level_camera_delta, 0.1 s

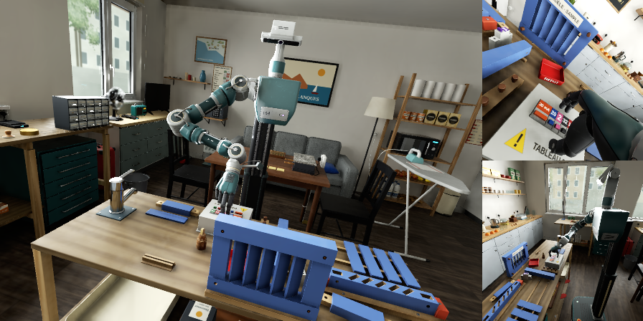R 14 455 828, 0 100 0, -22 0 -98, 62, tips 15 8 124, 24 86 126, 6 85 125, -10 40 66, -22 39 59. Base. Camera 546, 4 29 96, 99 -14 0

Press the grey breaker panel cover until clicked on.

R500500500500500500501t500500500i500500500m500500500r500500500l500500500 B500500500
